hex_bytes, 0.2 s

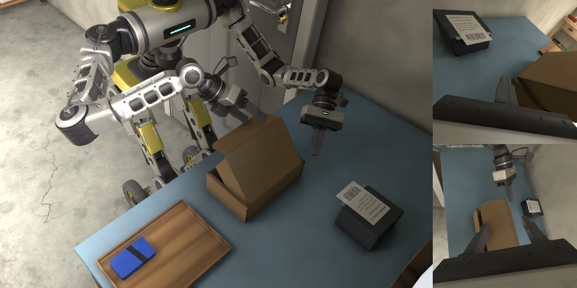R 111 686 728, 77 64 -4, 50 -63 -59, 72. L 296 797 712, -21 56 -80, -98 -18 13, 0. Base. Camera 889, 2 74 68, 100 -2 0

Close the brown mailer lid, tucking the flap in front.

7E17DE82680080080058F8767FC97B66D7828A4FFF800800800
